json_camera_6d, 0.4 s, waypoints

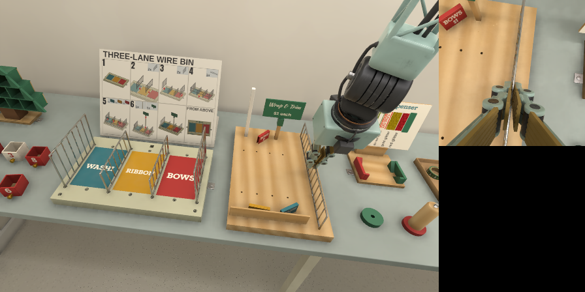R 288 46 768, -1 47 88, 99 11 -4, 2. Camera 603, 6 -73 -68
{"arm": {"position": [0.288, 0.046, 0.768], "rotation": [0.113, -0.875, 0.472, 0.993, 0.106, -0.041], "gripper": 0.002}}

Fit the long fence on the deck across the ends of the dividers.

{"arm": {"position": [0.296, -0.061, 0.667], "rotation": [0.086, -0.877, 0.473, 0.996, 0.088, -0.017], "gripper": 0.000}}
